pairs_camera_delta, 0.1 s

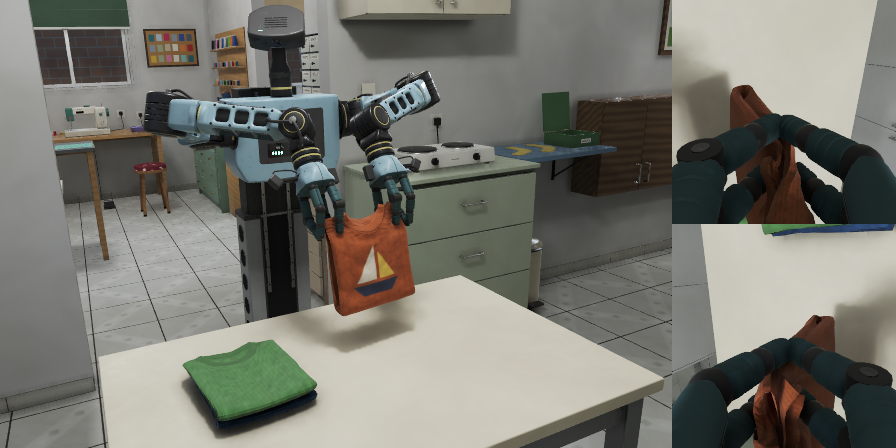R -15 11 1073, 28 93 -23, -38 32 87, 0, tips 19 -1 131, 19 7 133, -19 8 133, -19 -11 132. L 133 -11 1149, 27 94 -22, 38 -31 -87, 0, tips 18 2 131, 19 -7 133, -19 -12 133, -19 9 132. Base. Camera 548, -4 -96 -27

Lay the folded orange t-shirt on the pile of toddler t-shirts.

R: position x=-1 y=+0 z=-1 rotation rx=+0.0 ry=+0.0 rz=+0.0 thumb thumb_x=+0 thumb_y=+27 thumb_z=-20 index index_x=+0 index_y=-41 index_z=-34 middle middle_x=+0 middle_y=-43 middle_z=-34 ring ring_x=+0 ring_y=+42 ring_z=-31 | L: position x=-1 y=+0 z=-1 thumb thumb_x=+0 thumb_y=-27 thumb_z=-19 index index_x=+0 index_y=+41 index_z=-34 middle middle_x=+0 middle_y=+44 middle_z=-34 ring ring_x=+0 ring_y=-42 ring_z=-33 | base forward=+23 left=-49 turn_left=+0.3
